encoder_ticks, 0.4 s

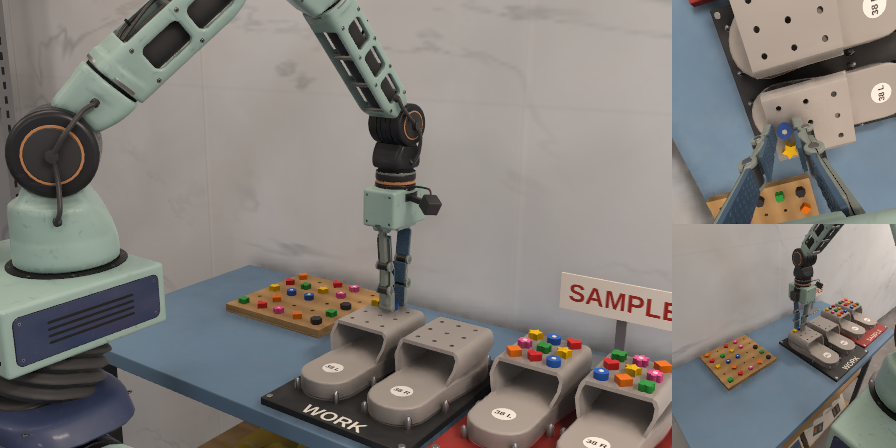R joints 38 42 19 101 -21 41 83, 490 -197 110, -1 0 -100, -100 0 1, 24. Torso joints 417. Base. Camera -497 -849 536, 76 60 -25, 61 -79 -1
2477,2527,2270,3200,1814,2512,2992,24,417,0,0,2048

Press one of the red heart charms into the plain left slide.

2475,2509,2273,3208,1820,2519,2994,24,417,0,0,2048
